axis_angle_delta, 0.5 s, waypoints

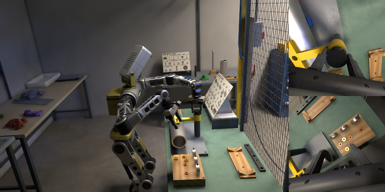R 392 -340 1099, 41 0 -91, -31 -94 -14, 68. L 526 -17 1020, 0 0 -100, 92 -40 0, 51. Base. Camera 416 -1629 1775, -15 92 -35, 99 13 -10

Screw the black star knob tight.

right position: 0.0 0.0 0.0
left position: 0.0 0.0 0.0; rotation: 0.00 -0.01 -1.00 62.9; gripper: 3.8
base: 0.0 0.0 0.0
